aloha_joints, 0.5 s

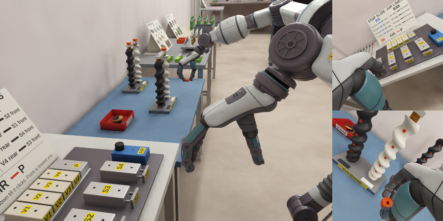R joints 79 97 -76 77 122 -33 -34, 542 -861 132, -1 -1 -100, 100 -5 -1, 22, tips 22 36 153, 33 78 154, 9 79 154. L joints 80 87 -42 139 66 -75 54, 542 346 329, 0 0 -100, -100 0 0, 119, tips 22 14 152, 30 -130 154, 6 -130 154. Torso joints 421. Base. Camera 650 850 664, 2 -92 -40, -100 0 -4
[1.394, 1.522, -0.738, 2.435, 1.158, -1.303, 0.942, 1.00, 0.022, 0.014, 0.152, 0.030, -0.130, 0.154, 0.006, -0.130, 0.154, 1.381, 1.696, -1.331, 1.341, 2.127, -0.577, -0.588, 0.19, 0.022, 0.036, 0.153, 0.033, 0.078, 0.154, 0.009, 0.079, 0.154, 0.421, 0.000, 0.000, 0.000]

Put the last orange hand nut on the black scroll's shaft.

[1.398, 1.521, -0.735, 2.434, 1.161, -1.306, 0.941, 1.00, 0.022, 0.014, 0.152, 0.030, -0.130, 0.154, 0.006, -0.130, 0.154, 1.465, 1.770, -1.176, 1.433, 2.079, -0.831, -0.622, 0.06, 0.023, 0.049, 0.150, 0.032, 0.073, 0.153, 0.008, 0.072, 0.152, 0.419, 0.000, 0.000, 0.000]
